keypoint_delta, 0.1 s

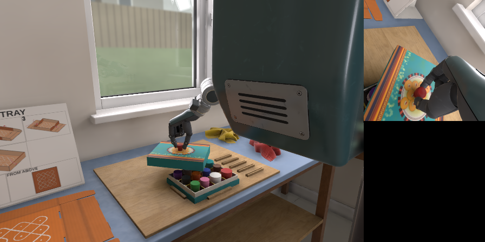R -11 298 776, -2 100 1, -91 -2 41, 8, tips 15 30 124, 16 61 125, 7 45 63, -10 42 57, -22 41 51. Base. Camera 422, 0 26 97, 100 1 0

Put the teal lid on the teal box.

R529499477491501507503501487t501512497i502489496m500500500r500500500l501499501 B500500500
